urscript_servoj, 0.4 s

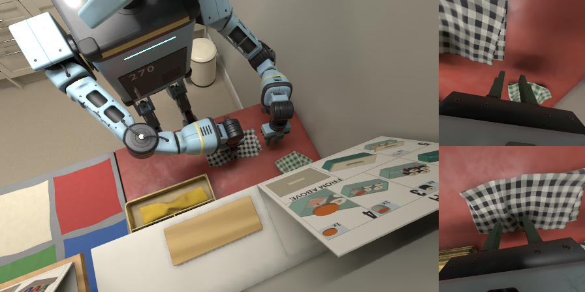R joints 91 -10 -102 65 -100 76 -93, 437 118 49, 0 1 -100, 16 99 1, 44. L joints 46 37 -29 98 44 -93 12, 517 297 71, 23 -7 -97, 29 96 0, 30. Torso joints 484. Base. Camera 650 -111 964, -26 21 -94, 54 84 4
servoj([1.5829, -0.1741, -1.7718, 1.1278, -1.7400, 1.3201, -1.6279]) # right
rq_move(153) # right
servoj([0.8107, 0.6455, -0.5116, 1.7088, 0.7701, -1.6208, 0.2144]) # left
rq_move(185) # left
set_torso([0.484])
set_base([0.000, 0.000, 0.0000])

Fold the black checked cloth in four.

servoj([1.5919, -0.0831, -1.7772, 1.1624, -1.7309, 1.3072, -1.7664]) # right
rq_move(163) # right
servoj([0.9032, 0.5155, -0.6261, 1.5938, 0.7480, -1.7132, 0.1944]) # left
rq_move(173) # left
set_base([0.000, 0.000, 0.0001])
